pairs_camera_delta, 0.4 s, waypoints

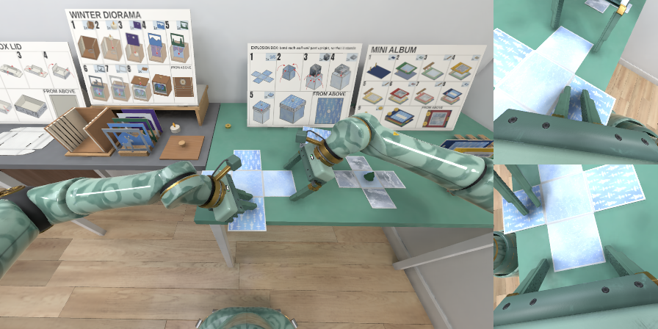R 135 49 500, -51 57 65, 0 -75 66, 105. L 8 102 452, 64 31 70, 35 70 -62, 20. Base. Head 0 49. Camera 1263, 0 -66 -75

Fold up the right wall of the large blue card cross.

R: position x=-1 y=+0 z=+1 rotation rx=+0.0 ry=+0.4 rz=-0.1 grip=-19 | L: position x=+0 y=+2 z=+5 rotation rx=-0.3 ry=-0.6 rz=+0.2 | base forward=+0 left=+0 turn_left=+0.0 | head pan=-0.1 tilt=+0.0
